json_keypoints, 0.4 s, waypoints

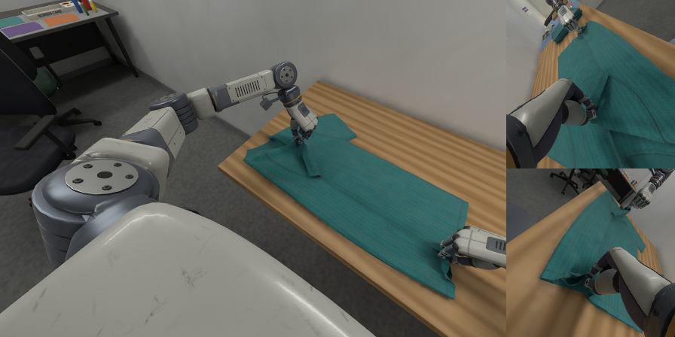R 497 -278 30, 5 0 -100, 2 100 0, 0, tips 15 40 125, 16 53 126, 6 45 63, -10 42 56, -22 42 51. L 577 217 72, 5 0 -100, 1 100 0, 0, tips 15 -40 125, 16 -53 126, 6 -45 63, -10 -43 56, -22 -42 51. Base. Head 39 54. Camera 107 46 561, 46 37 -81, 63 -78 0
{"right": {"points": [490.2, -277.7, 149.4, 496.5, -288.1, 29.6, 496.8, -268.1, 29.5], "thumb": [15.0, 39.6, 124.9], "index": [16.3, 53.1, 126.0], "middle": [6.3, 44.9, 62.9], "ring": [-10.1, 42.1, 56.2], "little": [-21.8, 41.9, 50.9]}, "left": {"points": [570.9, 217.1, 191.5, 576.9, 227.1, 71.6, 576.8, 207.1, 71.6], "thumb": [14.8, -39.9, 125.3], "index": [16.3, -53.4, 126.1], "middle": [6.3, -44.9, 62.8], "ring": [-9.9, -42.8, 55.6], "little": [-21.8, -42.0, 50.9]}, "base": [0.0, 0.0, 0.000], "head": [0.677, 0.947]}

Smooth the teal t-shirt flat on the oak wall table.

{"right": {"points": [486.9, -282.5, 159.6, 493.2, -292.9, 39.8, 493.6, -272.9, 39.7], "thumb": [21.0, 79.2, 102.2], "index": [25.4, 13.6, 101.1], "middle": [6.3, 45.0, 62.7], "ring": [-10.2, 42.3, 56.0], "little": [-21.5, 41.9, 50.7]}, "left": {"points": [571.3, 217.0, 191.5, 577.0, 227.2, 71.7, 576.8, 207.0, 71.7], "thumb": [21.0, -80.8, 101.9], "index": [25.6, -12.2, 101.1], "middle": [6.3, -44.9, 62.7], "ring": [-10.1, -42.6, 56.1], "little": [-21.4, -41.8, 51.3]}, "base": [0.0, -0.5, 0.000]}
